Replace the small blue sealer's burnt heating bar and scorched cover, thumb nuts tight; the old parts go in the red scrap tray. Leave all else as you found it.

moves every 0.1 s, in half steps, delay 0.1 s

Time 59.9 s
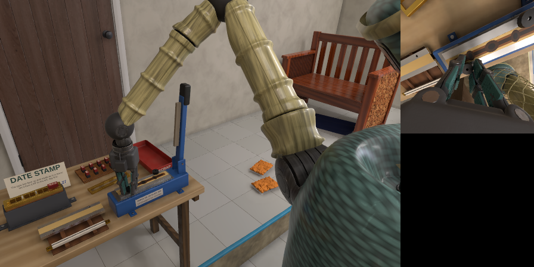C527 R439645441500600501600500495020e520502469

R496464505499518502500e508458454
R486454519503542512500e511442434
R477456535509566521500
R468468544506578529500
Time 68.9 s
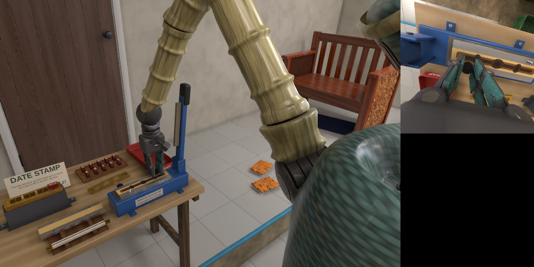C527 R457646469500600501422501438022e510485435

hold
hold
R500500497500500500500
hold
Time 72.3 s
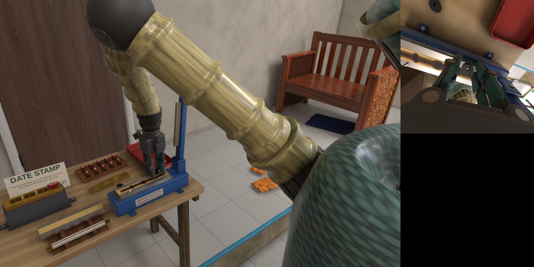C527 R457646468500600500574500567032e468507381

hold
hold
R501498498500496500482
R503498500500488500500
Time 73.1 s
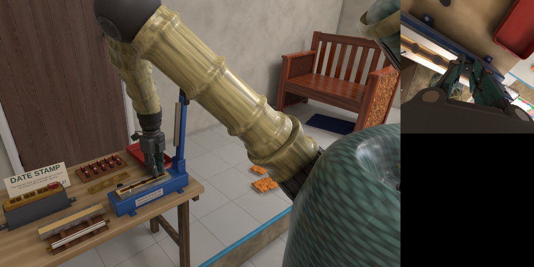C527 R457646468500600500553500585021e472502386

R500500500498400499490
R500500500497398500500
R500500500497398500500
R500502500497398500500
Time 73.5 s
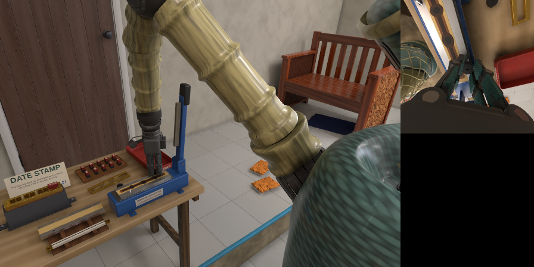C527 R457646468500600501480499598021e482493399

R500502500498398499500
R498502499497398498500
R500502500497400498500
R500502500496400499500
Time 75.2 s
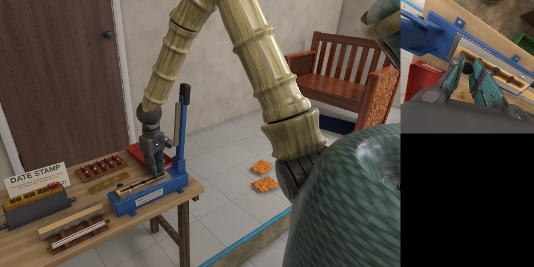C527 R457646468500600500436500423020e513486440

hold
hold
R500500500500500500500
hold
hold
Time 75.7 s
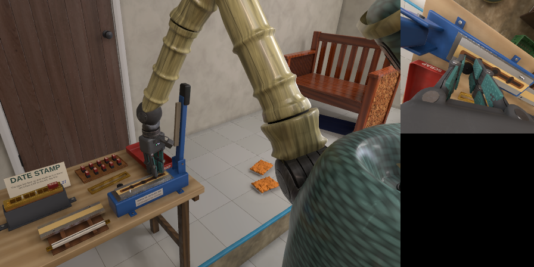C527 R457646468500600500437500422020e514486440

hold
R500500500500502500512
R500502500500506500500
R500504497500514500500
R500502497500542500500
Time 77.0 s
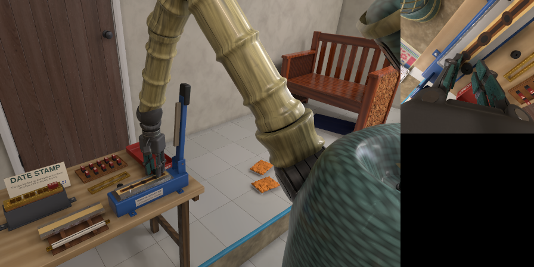C527 R457646468500600500410500545032e497487418

R500498500500600500500
R498498499502600501500
R501498498502600501500
R501498498502600501500e449534434
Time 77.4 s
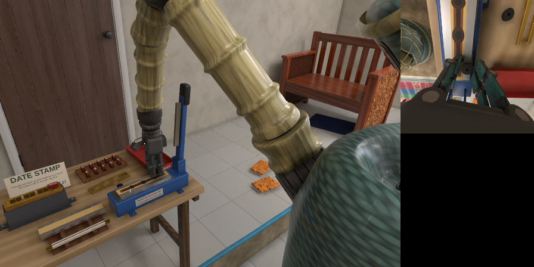C527 R457646468500600500466500594032e486491404

R500500500502600501500
R500500500502602501500
R500498500502600501500
R501498498500586500500
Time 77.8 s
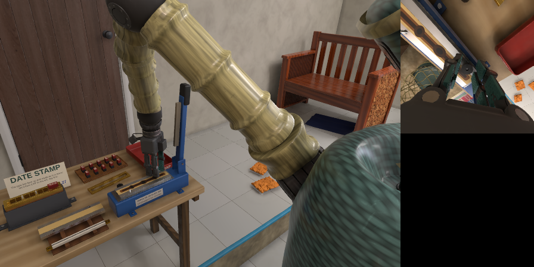C527 R457646468499600500540500592032e474499389

R501498498500570500500
R500500500501540498500
R500500500501514498500
hold
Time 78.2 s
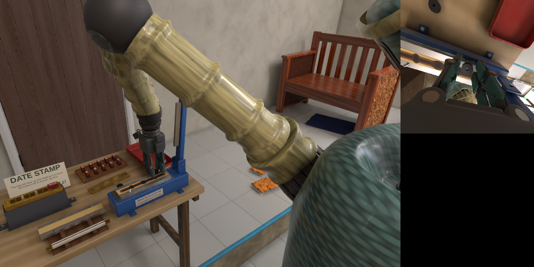C527 R457646468500600500574500567032e467507380

hold
R501500498500498500482
R501500498500490500500
R500498500499460502500
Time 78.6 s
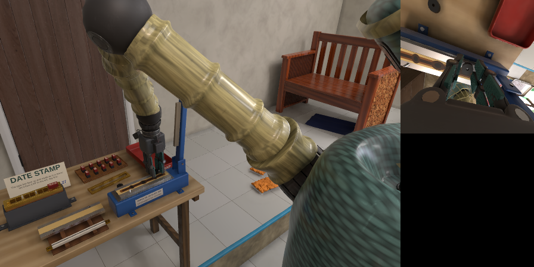C527 R457646468500600500574500568021e467508380

R500498500499428502500
R502500501498408499500
R500500500498400499492
R500500500497398500500
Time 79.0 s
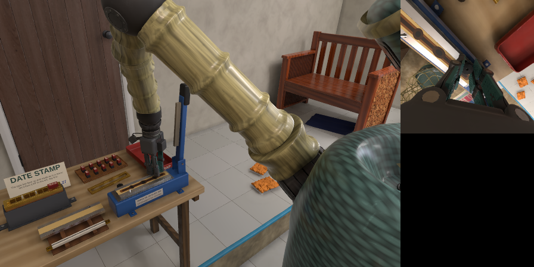C527 R457646468501600500527499596020e473501388

R500500500497398500500
R500500500497398500500
R500500500496398499500
R500502500496400499500
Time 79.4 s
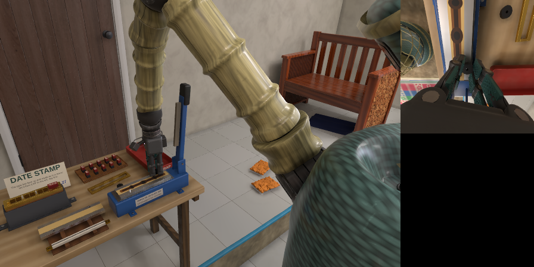C527 R457646468500600501453499588020e485492402

R500502500497398498500
R500502500498398499500e553482573
R500502500496400499500
R502502501496400499500
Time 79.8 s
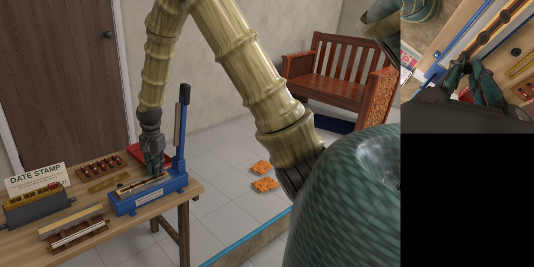C527 R457646468500600501405500532020e496487416

R500502500498400499500
R500502500498398499500
R500504500498400499500
R500504500498412499500
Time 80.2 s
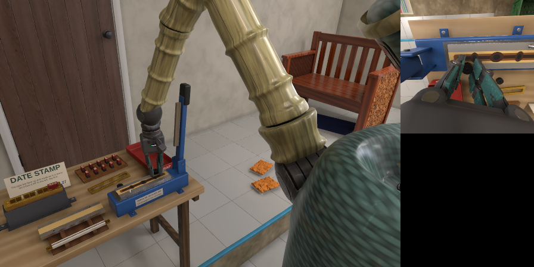C527 R457646468500600501410500457020e506485430

R500504500498430499500
R500504500498460499500
hold
hold
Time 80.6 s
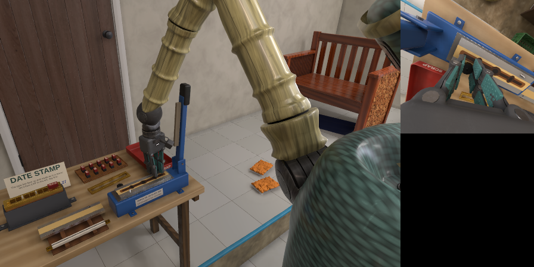C527 R457645468500600501435500424020e512485438

R500500500500500500500
hold
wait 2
R500500500500500500500
hold
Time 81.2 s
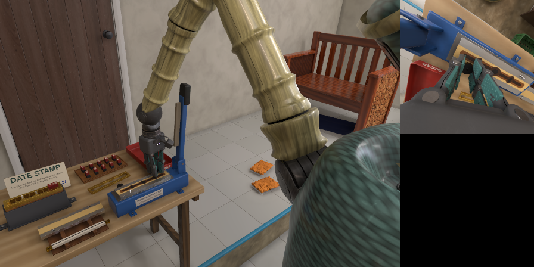C527 R457645468500600501436501423020e512485438

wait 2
R500500500500500500512
R500502500500504500500
R501502498498514499500
R501502498500542500500
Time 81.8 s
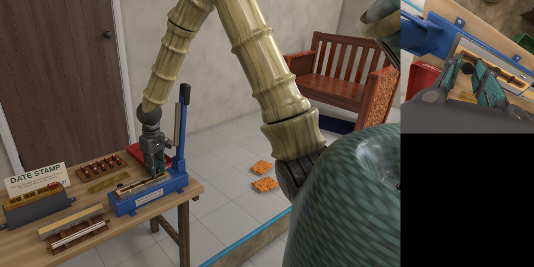C527 R457646469500600501434501425032e512485438

R501500498502572501500
R500498497502592501500
R498498499502598501500
R502498501502600501500
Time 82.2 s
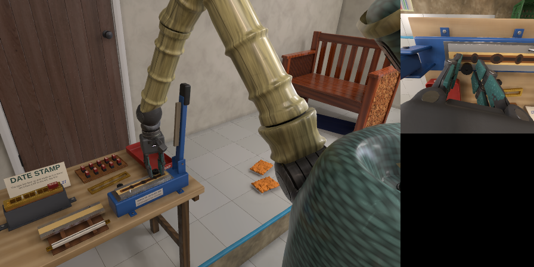C527 R457646468500600500404500471032e506485430

R503500500500600500500
R501498498502600501500e460510446
R498498499502602501500
R500498500502600501500
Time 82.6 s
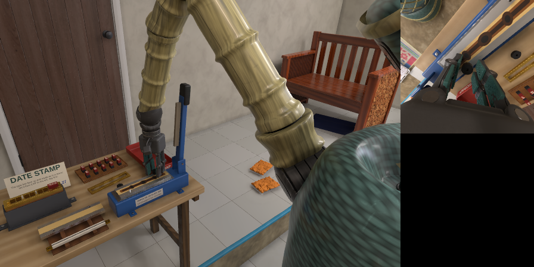C527 R457646468500600500411500545032e496487417

R500498500502600501500
R501498498502600501500
R501498498502600501500
R501500498502602501500
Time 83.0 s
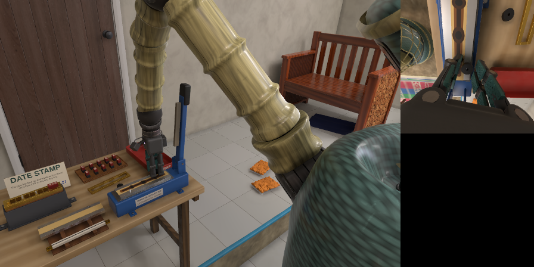C527 R457646468500600500466500594032e485491403

R500500500502600501500
R500498500502602501500
R500498500502600501500
R501500498502586501500
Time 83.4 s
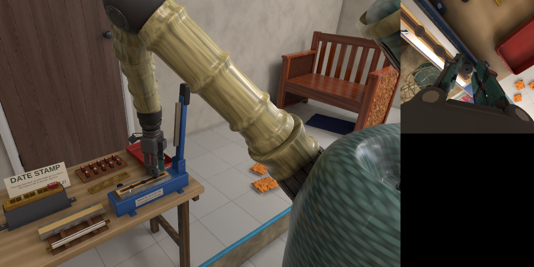C527 R457646468500600500540500591032e474500388

R501500498500570500500
R500500500500542500500
hold
hold
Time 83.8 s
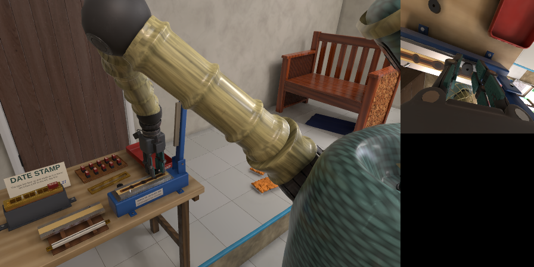C527 R457646468500600500575500566032e467508379

R503498500
hold
hold
R500498500500498500482
R500498500500490500500
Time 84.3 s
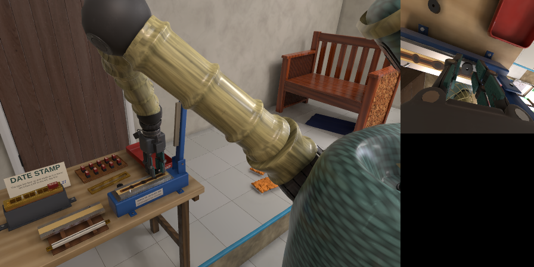C527 R457646468500600500575500567032e467508379

R500500500500460500500
R501500498498428499500
R501500498498408499500
R501500498498402499492
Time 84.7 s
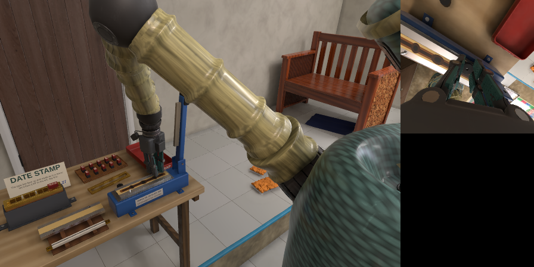C527 R457646468500600500552500585020e470504384

R501502498498398499500
R502502501496398499500
R502502501496398499500
R502502501496398499500
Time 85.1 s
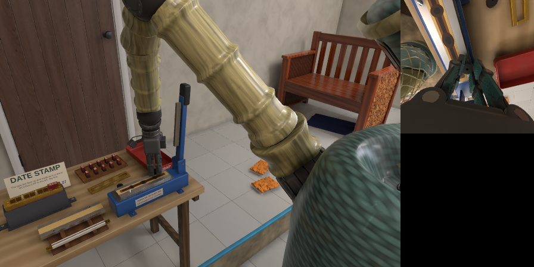C527 R457646468500600501480499598020e481494397

R500502500497398500500
R500502500497398500500
R500502500498400499500
R500502500497400498500
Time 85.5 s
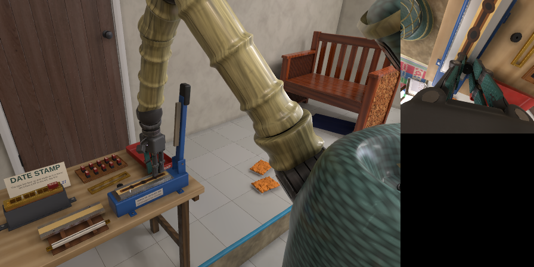C527 R457645468500600501418500557020e492488411

R500500500497400498500
R500500500496400499500e555490571
R500498500497398500500
R500498500497400500500
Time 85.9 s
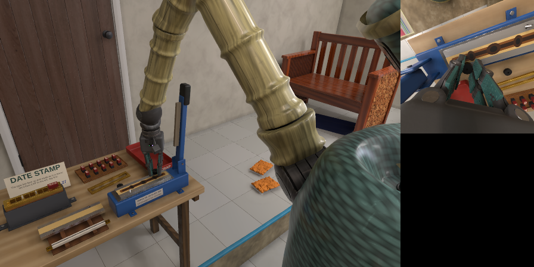C527 R457645468500600500401500485020e502485425

R500498500498412499500
R500498500498430499500
R500498500498460499500
hold
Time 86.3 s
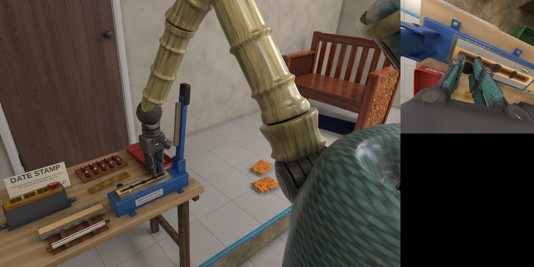C527 R457645468500600500431500428020e511485436

hold
R500494500
R500492500
hold
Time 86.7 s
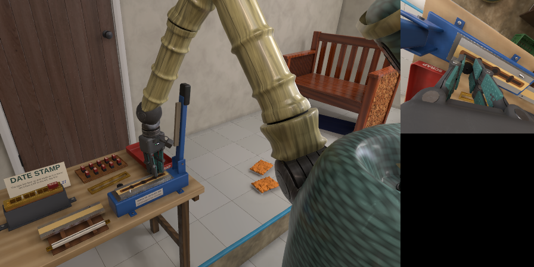C527 R457645468501600500435500424020e512485437

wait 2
R500498500500504500512
R501504498502512501500
R501504498502540501500e481500482
R500502500500572500500
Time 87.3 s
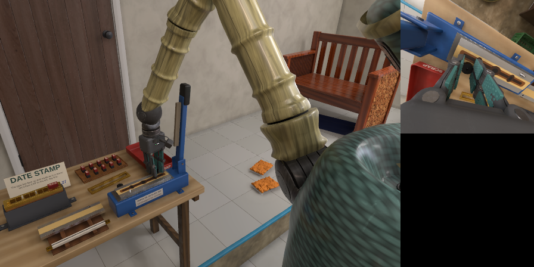C527 R457645468500600500433500426031e511485437

R500500500500592500500
R501498498502600501500
R501498498502602501500
R501498498502600501500
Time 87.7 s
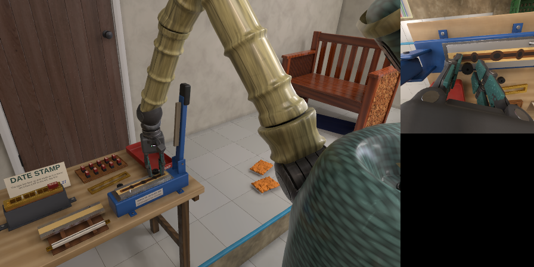C527 R457646469500600500402500480032e503485427

R500498500502600501500
R500498500502600501500e453514439
R500498500500600500500
R501498498500602500500
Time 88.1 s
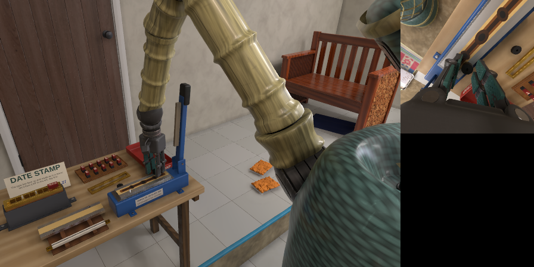C527 R457646469500600500415500553032e493487413

R501500498503602500500e448528433
R500500497503602500500
R500498500502600501500
R500498500502600501500
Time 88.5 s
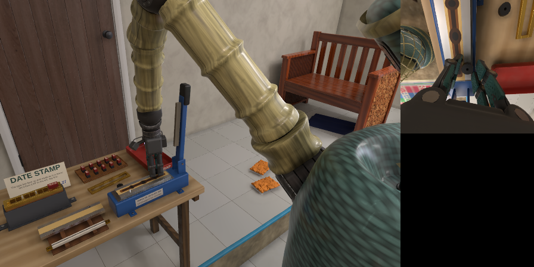C527 R457646468500600500476500597032e482493399

R501498498502600501500
R501498498502598501500
R500498500502588501500
R500500500502570501500
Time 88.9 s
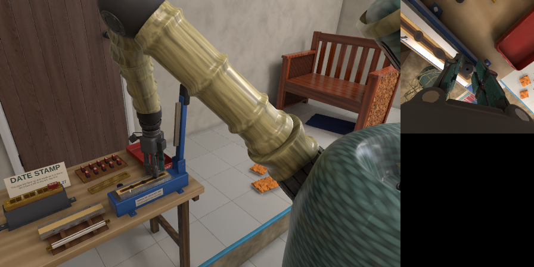C527 R457646468500600500548500587032e471503384

R500500500500540500500
hold
hold
hold
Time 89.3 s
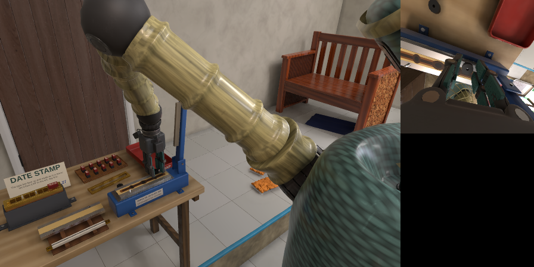C527 R457646468500600500575500567032e466508379

R501500498500498500482
R501500498500490500500
R502500501500460500500
R500498500500428500500
